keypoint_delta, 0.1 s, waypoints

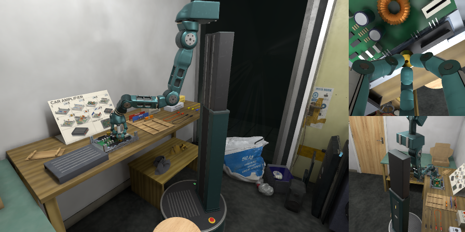R -342 519 1016, 0 100 0, 97 0 -24, 10, tips 0 -13 152, 12 7 153, -12 7 153. Base. Camera 1422, 0 35 94, 100 0 0

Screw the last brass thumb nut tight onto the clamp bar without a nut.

R500505499521500517481500484t500499500i498499500m500499500 B500500500
